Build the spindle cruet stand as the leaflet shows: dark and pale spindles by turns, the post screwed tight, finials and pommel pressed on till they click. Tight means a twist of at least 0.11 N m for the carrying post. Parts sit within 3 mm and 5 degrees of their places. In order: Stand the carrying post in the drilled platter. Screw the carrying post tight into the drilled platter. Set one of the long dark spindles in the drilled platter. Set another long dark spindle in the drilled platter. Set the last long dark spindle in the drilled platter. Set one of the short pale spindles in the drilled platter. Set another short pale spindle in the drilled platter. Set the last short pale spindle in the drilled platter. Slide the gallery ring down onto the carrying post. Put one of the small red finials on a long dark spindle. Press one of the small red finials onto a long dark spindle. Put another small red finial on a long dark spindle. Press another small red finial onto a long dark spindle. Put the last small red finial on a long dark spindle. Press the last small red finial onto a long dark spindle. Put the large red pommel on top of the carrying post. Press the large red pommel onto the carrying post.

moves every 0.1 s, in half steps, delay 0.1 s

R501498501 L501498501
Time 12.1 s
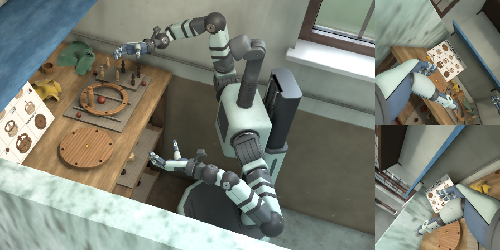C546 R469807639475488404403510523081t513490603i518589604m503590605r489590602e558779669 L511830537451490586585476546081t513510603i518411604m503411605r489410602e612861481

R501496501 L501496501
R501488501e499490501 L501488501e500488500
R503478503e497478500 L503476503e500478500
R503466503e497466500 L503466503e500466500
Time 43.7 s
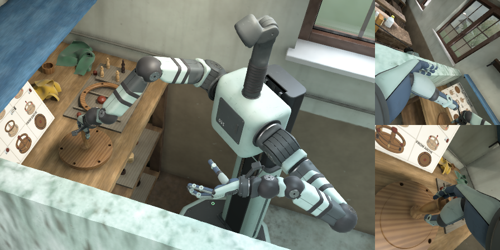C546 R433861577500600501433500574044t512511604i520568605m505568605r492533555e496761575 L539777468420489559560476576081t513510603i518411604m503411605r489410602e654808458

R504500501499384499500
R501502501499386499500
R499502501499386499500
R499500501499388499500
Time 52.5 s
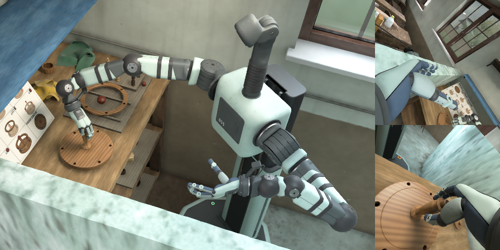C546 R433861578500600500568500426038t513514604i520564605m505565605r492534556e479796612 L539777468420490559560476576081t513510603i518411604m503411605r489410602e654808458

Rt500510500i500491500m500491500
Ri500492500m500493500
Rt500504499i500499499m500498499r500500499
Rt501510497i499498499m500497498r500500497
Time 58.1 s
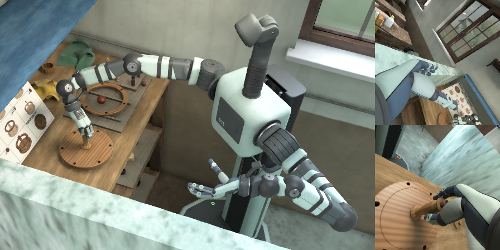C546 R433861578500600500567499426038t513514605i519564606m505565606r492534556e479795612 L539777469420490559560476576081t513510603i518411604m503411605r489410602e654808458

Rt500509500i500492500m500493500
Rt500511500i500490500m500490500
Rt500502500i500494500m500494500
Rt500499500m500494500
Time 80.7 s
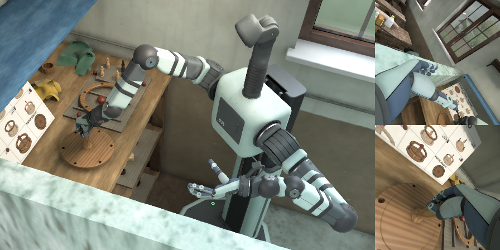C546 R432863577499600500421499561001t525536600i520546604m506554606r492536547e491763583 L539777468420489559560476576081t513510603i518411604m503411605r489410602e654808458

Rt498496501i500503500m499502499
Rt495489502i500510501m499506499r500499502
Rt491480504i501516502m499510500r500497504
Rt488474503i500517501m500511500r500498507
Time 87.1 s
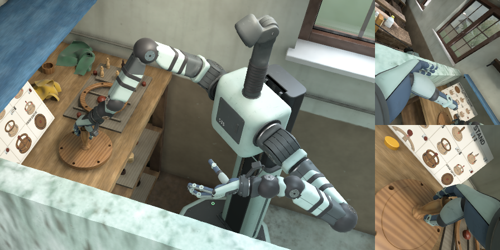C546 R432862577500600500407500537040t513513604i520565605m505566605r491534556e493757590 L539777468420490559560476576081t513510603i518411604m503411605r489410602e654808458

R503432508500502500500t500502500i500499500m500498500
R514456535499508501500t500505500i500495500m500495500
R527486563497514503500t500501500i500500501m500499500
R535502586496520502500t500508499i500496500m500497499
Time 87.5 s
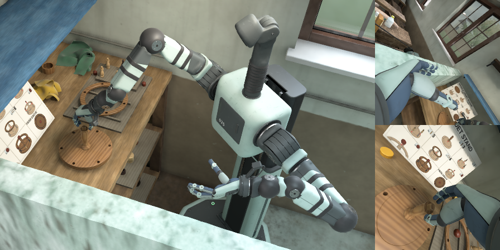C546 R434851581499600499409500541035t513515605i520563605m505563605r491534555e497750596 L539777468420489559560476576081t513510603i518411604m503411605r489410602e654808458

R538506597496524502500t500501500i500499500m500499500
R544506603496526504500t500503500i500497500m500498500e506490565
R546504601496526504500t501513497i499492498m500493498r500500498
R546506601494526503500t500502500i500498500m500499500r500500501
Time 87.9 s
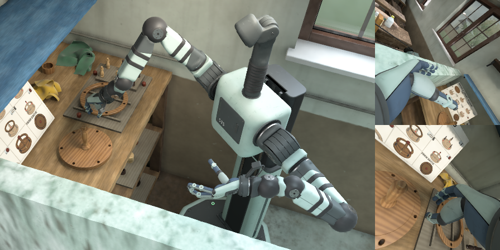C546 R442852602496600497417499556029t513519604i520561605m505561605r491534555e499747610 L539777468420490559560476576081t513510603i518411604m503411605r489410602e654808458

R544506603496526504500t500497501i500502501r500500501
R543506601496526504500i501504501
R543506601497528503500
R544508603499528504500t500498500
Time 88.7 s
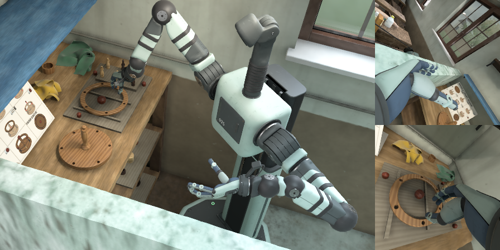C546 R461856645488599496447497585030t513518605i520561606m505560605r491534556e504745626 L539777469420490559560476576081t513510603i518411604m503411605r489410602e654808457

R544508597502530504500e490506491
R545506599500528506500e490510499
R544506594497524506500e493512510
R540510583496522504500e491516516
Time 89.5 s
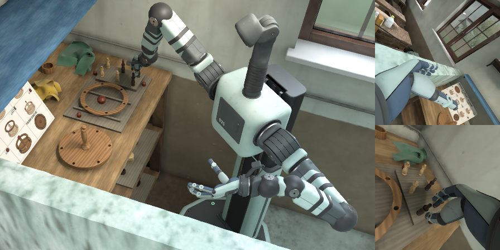C546 R476861679480598496477499597030t513518605i520561606m505560605r491534556e501750632 L539777469420490559560476576081t513510603i518411604m503411605r489410602e654808457

hold
hold
R501500499
R500502500
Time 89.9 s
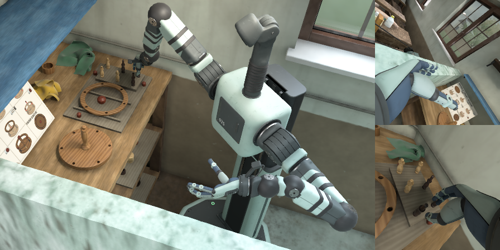C546 R476862681480598496478500598030t513518605i520561606m505560605r491534556e501751632 L539777468420490559560476576081t513510603i518411604m503411605r489410602e654808457

R497516500
R494530497
R491540495
R490540496
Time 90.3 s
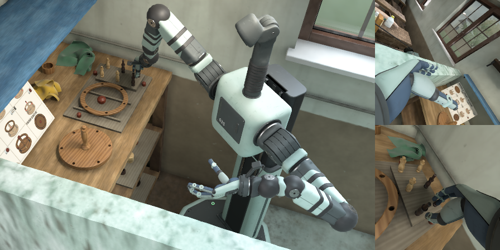C546 R475866680480598496478500598030t513518605i520561606m505560605r491534556e498756634 L539777468420490559560476576081t513510603i518411604m503411605r489410602e654808457

R493536496
R496530496
R497524497
R499518499
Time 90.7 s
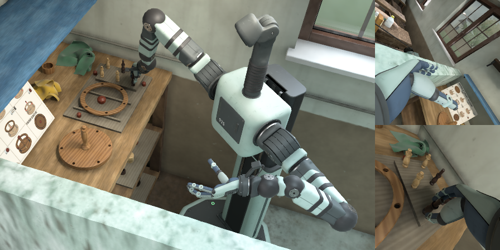C546 R474874679480598495478500598030t513518605i520561606m505560605r491534556e495762637 L539777468420490559560476576081t513510603i518411604m503411605r489410602e654808457

hold
R500502500
hold
hold
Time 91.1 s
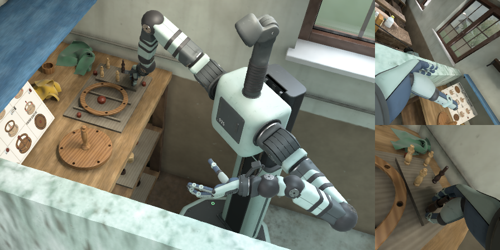C546 R473876679480598495478500598030t513518605i520561606m505560605r491534556e495763637 L539777468420490559560476576081t513510603i518411604m503411605r489410602e654808457

R504498501t500502500i500498500m500499500
Rt500504500
Rt501509498i499495499m500496499r500500498
Rt500502500i500497500m500498500r501500500
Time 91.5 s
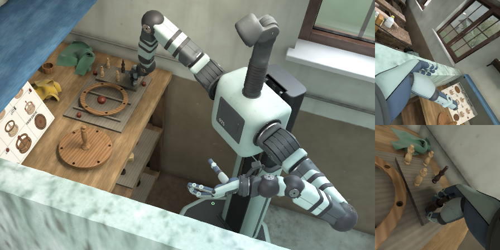C546 R473876679480598495478500598024t513522604i520558605m505559605r491534555e495763637 L539777468420490559560476576081t513510603i518411604m503411605r489410602e654808457

Rt500503500i500495500m500496500
Rt499502501i500496500m500496501r500500501
Ri500495500m500496500
Rt500504500i500495500m500495500
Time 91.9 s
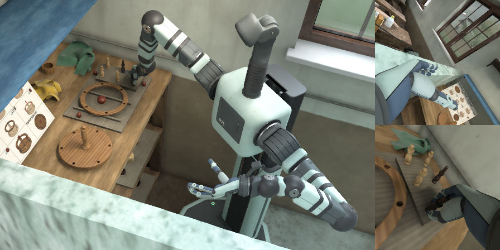C546 R473876679480598495478500598016t513525605i520553605m505554605r492534555e495763637 L539777468420490559560476576081t513510603i518411604m503411605r489410602e654808457

Rt500505500i500495500m500495500
Rt500501500i500500499m500495500
R503500500t500505498i499497499m500499499
Rt501512496i499494498m500497498r500500498
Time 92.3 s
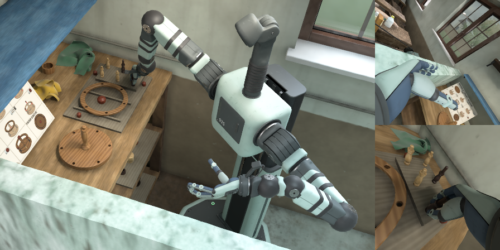C546 R473875679480598495478500598013t512525605i520551605m505551606r492534555e495763637 L539777468420490559560476576081t513510603i518411604m503411605r489410602e654808457

Rt501514495i499493498m500496497
R501498501t502512496m500495498r500500497
R501492501
R501482501t502512497i498493498m499494498r500500498
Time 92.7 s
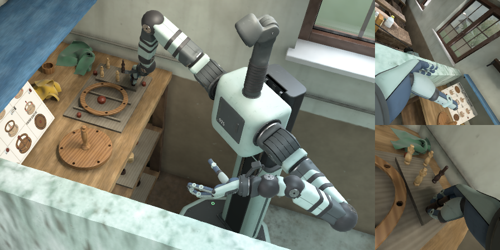C546 R473875679480598495478500598011t512528604i520551605m505552605r492534553e495762637 L539777469420490559560476576081t513510603i518411604m503411605r489410602e654808457

R503476500r500500498
R503472500499502501500t502513496r500500498
R503468500i499492497r500500498
R501468501r500500498
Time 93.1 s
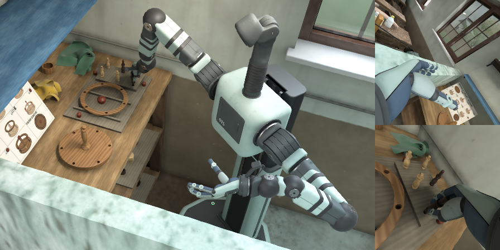C546 R473869679479598495479500598011t512528604i520551606m504551605r492534550e497757634 L539777468420490559560476576081t513510603i518411604m503411605r489410602e654808457

R501478501m500494497r500501498
Rt502514495r500501498
hold
Rm500493497r500501499
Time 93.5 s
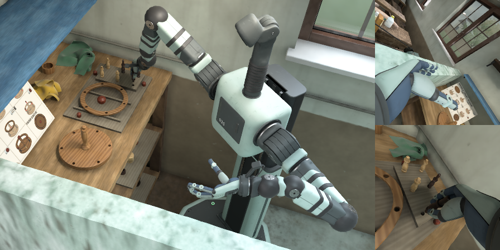C546 R473867679479598495479500598010t512528604i520550605m504551605r492535548e498755633 L539777468420490559560476576081t513510603i518411604m503411605r489410602e654808457

R500498500t502515495i498492497
R497486492r500501499
R489476479
R478478458i498491497
R465486441t502516494
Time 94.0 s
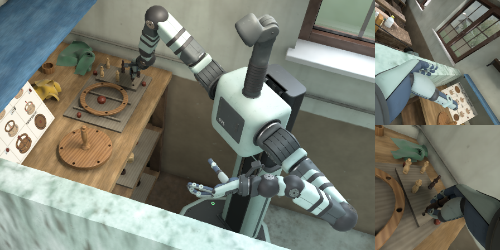C546 R471864676479598495479501598010t512528604i520550605m504551605r492536547e498752629 L539777469420490559560476576081t513510603i518411604m503411605r489410602e654808457

R453492424
R448494415501498499500
R445494409
R447494410500498500500
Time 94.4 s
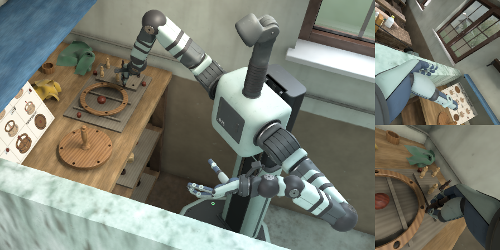C546 R461862659480598495478500598010t512528604i520550605m504551605r492536547e495752615 L539777468420490559560476576081t513510603i518411604m503411605r489410602e654808457

R445496409499496501500
R445496409
R445494409500496500500
R445494406500496500500
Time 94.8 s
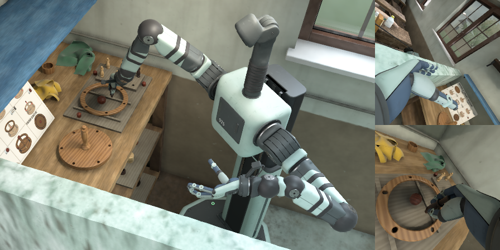C546 R449862639480598495476500597010t512528604i520550605m504551605r492536547e493753602 L539777468420490559560476576081t513510603i518411604m503411605r489410602e654808458

R444496408500496500500
R445496409
R445494409500496500500
R445494409t501515495
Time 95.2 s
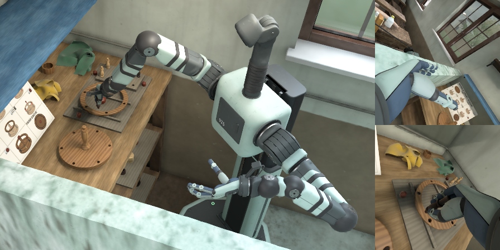C546 R437861619481598494474500596010t512528604i520550605m504551605r492536547e493758589 L539777468420490559560476576081t513510603i518411604m503411605r489410602e654808458

R445496409500496500500
R445496409
R445494409497496500500
R445494409497496500500
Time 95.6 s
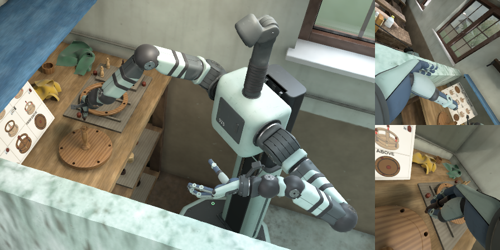C546 R425860599481598494471500596010t512528604i520550605m504551605r492536547e492765579 L539777468420490559560476576081t513510603i518411604m503411605r489410602e654808458

R447496413
R448500415500498500500
R456510427
R466520445
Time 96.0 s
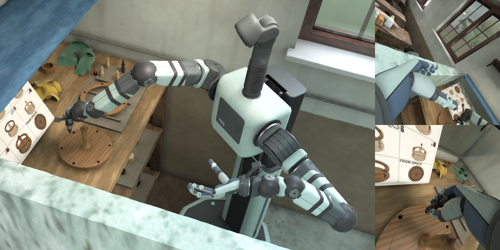C546 R414860580482598493470501595010t512528604i520550605m504551605r492536547e491779570 L539777468420490559560476576081t513510603i518411604m503411605r489410602e654808458

R482528472
R495532493
R500522503
hold
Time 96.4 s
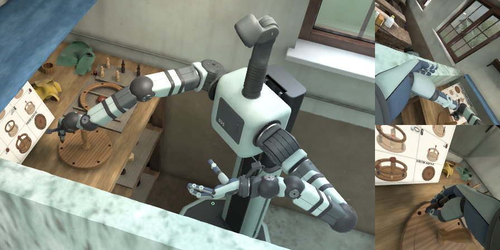C546 R410866574482598494470501595010t512528604i520550605m504551605r492536547e490788568 L539777468420490559560476576081t513510603i518411604m503411605r489410602e654808458

hold
hold
R496512499500500503500
R491524498
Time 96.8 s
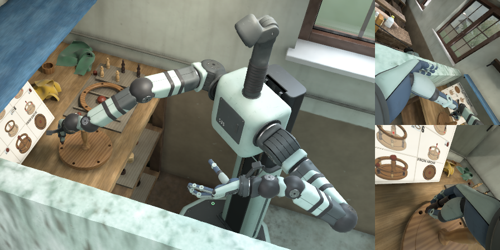C546 R410868574481598493470501595010t512528604i520550605m504551605r492536547e490790568 L539777468420489559560476576081t513510603i518411604m503411605r489410602e654808458

R493526499
R497520503501500501500
R500514503
R503512503
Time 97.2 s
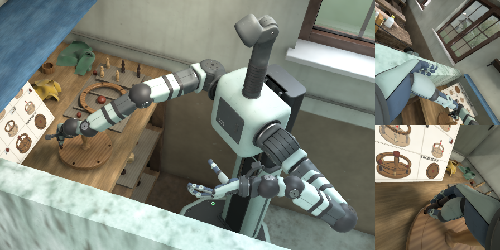C546 R408873574480598494470499595010t512528604i520550605m504551605r492536547e489796568 L539777468420490559560476576081t513510603i518411604m503411605r489410602e654808458

R501510501
R503512503
R502512504
R501514501
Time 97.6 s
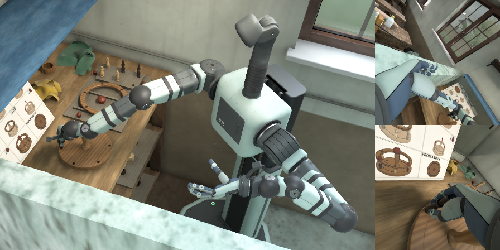C546 R409875574480598494470499595010t512528604i520550605m504551605r492536547e489798568 L539777468420489559560476576081t513510603i518411604m503411605r489410602e654808458

R501512501
R503510503
hold
hold
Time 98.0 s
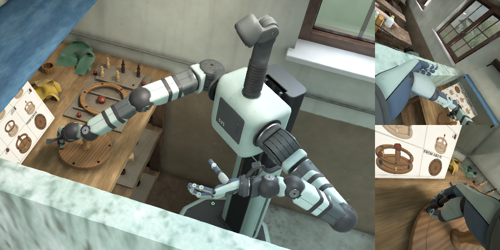C546 R408877574480598494470499595010t512528604i520550605m504551605r492536547e489800569 L539777468420489559560476576081t513510603i518411604m503411605r489410602e654808458

hold
Rt502512496i499493497m500494497
Rt500504499i500498499m500498499
Rt500499500i500501500m500501500
hold
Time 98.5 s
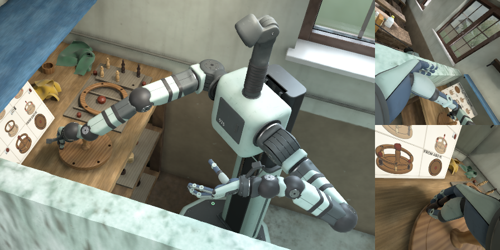C546 R408877574480598494470499595011t512527604i520551605m504552605r492536547e489800569 L539777468420489559560476576081t513510603i518411604m503411605r489410602e654808458

Rt500499500i499501500m500501500
Rt500499500m500501500
Rt500497500i500503500m500503500
Rt500493500i500508500m500507500r500499502
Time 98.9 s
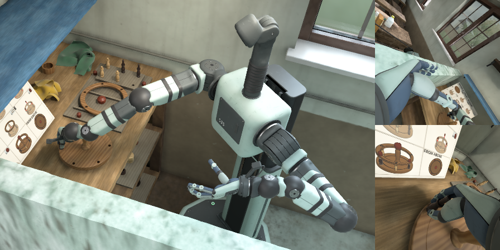C546 R409877574480598494470499595015t512526604i519553605m504554605r492536547e489801569 L539777468420490559560476576081t513510603i518411604m503411605r489410602e654808458

Rt501493500i500508500m500507500r500499504
Ri500505500m501504500r500500505
Rr500499505
Rr500499504
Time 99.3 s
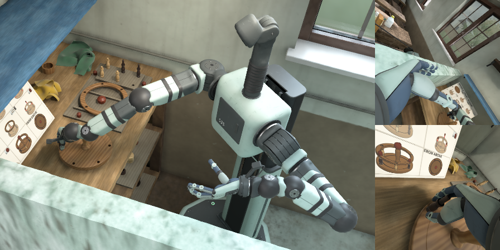C546 R409877574480598494470499595029t512519604i519560605m505560605r492535551e489800569 L539777468420490559560476576081t513510603i518411604m503411605r489410602e654808458

Rr500499503
hold
Rr500500501
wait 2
R503486503
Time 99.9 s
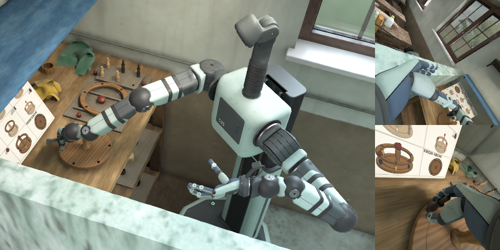C546 R409877574480598494470499595029t512518604i519560605m505560605r492534555e489800569 L539777468420489559560476576081t513510603i518411604m503411605r489410602e654808458

R504470504
R507456504
R509448505
R506440505
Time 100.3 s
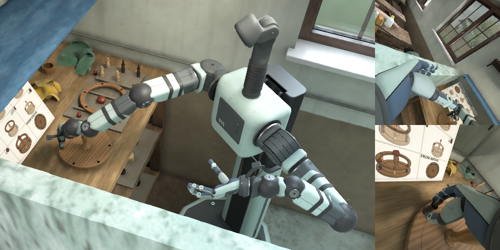C546 R409869574480598494470499595029t512518604i519560605m505560605r492534555e490792568 L539777468420489559560476576081t513510603i518411604m503411605r489410602e654808458

R509440508
R518450525
R528462547
R540478572
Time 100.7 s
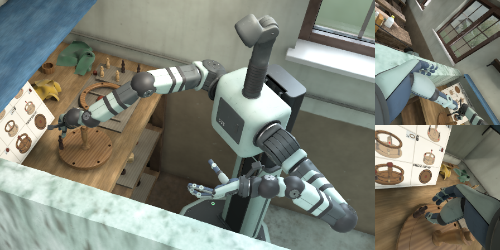C546 R413858578480598494470499595029t513518604i519560605m505560605r492534555e491777570 L539777468420489559560476576081t513510603i518411604m503411605r489410602e654808458

R551492587
R554500595e506438544
R557500598499502501500e508444545
R558500597497502503500
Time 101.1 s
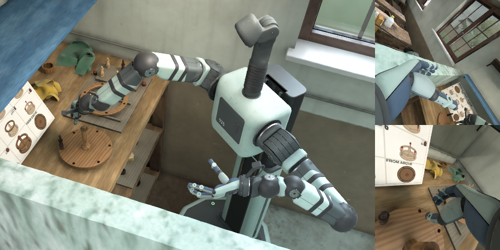C546 R423857597479598494470500595029t513518604i519560605m505560605r492534555e493763580 L539777468420489559560476576081t513510603i518411604m503411605r489410602e654808458

R559500595
R560502598500502503500
R558502597500502503500
R558500597500502503500
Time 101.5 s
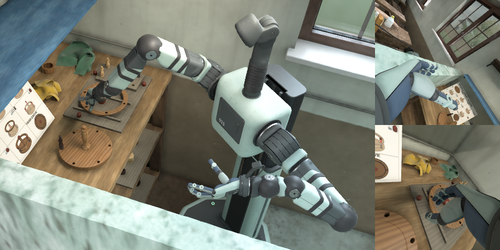C546 R436858617477597493471500596029t513518604i519560605m505560605r492534555e494755592 L539777468420489559560476576081t513510603i518411604m503411605r489410602e654808458

R558500597497502503500
R558500597497502503500
R558500597500502503500
R557500595500502503500
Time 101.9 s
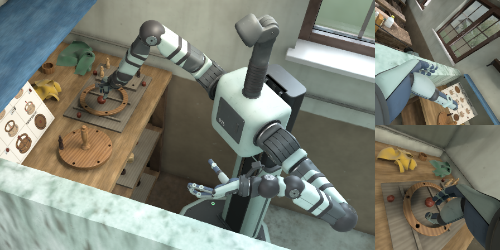C546 R448857638474596493472500596029t513518604i520560605m505560605r492534555e496750606 L539777468420490559560476576081t513510603i518411604m503411605r489410602e654808458

R558502594499502504500
R558502594
R558500594497500503500
R557500595497502503500e524496568
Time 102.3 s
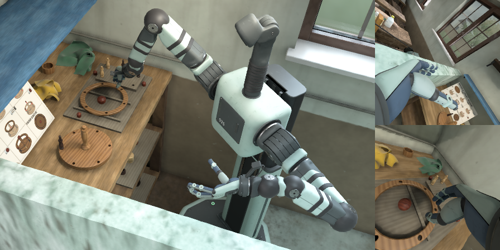C546 R459858658471595492473500596029t513518604i520560605m505560605r492534555e500748622 L539777468420490559560476576081t513510603i518411604m503411605r489410602e654808458

R559502595499502504500e516502547
R558500594e506510532
R558498594500502503500e501516534
R555498594e494522533
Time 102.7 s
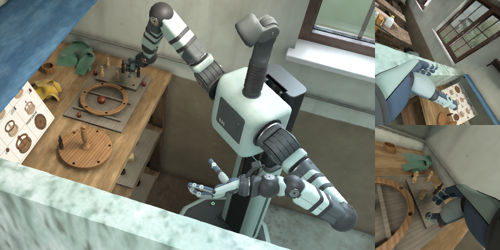C546 R471858678469595492474500597029t513518604i520560605m505560605r492534555e502749631 L539777468420490559560476576081t513510603i518411604m503411605r489410602e654808457

R553500590499500501500e496526540
R547502579e492532536
R540506563e493532531
R526514543
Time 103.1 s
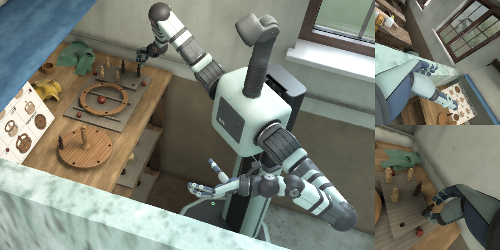C546 R481859695469595491474500597029t513518604i520560605m505560605r492534555e501756639 L539777469420490559560476576081t513510603i518411604m503411605r489410602e654808457

R515520522
R507514510
hold
hold
